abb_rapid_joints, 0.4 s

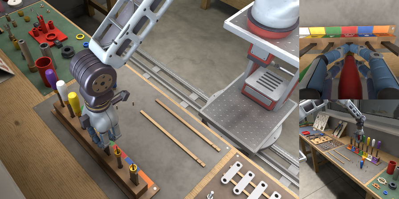R joints 6 58 72 0 48 -97, 913 -74 141, 5 0 -100, 0 100 0, 0, tips 19 -6 146, 18 7 146, -18 7 146, -18 -7 146. Torso joints 532. Camera 1086 286 786, -44 -45 -78, -72 69 0
MoveAbsJ [6.1,57.9,71.6,0.5,47.7,-96.7], vmax, fine, tool0;
g_MoveTo 0.0;
Set_thumb [18.7,-5.8,146.3];
Set_index [18.4,7.3,146.5];
Set_middle [-18.4,6.6,145.6];
Set_ring [-18.4,-6.8,145.7];
Set_torso [531.6];

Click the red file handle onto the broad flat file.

MoveAbsJ [6.5,50.2,79.0,1.9,41.6,-98.0], vmax, fine, tool0;
Set_thumb [18.7,-3.5,145.2];
Set_index [18.4,3.6,145.0];
Set_middle [-18.4,4.0,144.4];
Set_ring [-18.4,-3.9,144.4];
